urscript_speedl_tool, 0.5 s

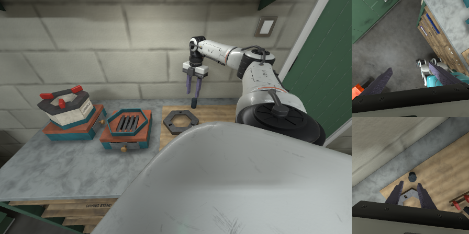R 98 410 674, -1 100 0, 76 0 -65, 48. L -391 93 -228, 0 100 0, 47 0 88, 128. Base. Head -62 41. Camera 1348, 0 66 75, 100 0 0

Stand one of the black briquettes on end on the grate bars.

speedl(in_tool([0.028, 0.009, 0.003, 0.00, 0.00, 0.05]), a=5) # right
rq_move(159) # right
speedl(in_tool([0.000, 0.000, 0.000, 0.00, 0.00, 0.00]), a=5) # left
rq_move(0) # left
set_base([0.000, 0.000, 0.000])
set_head([0.00, 0.00])
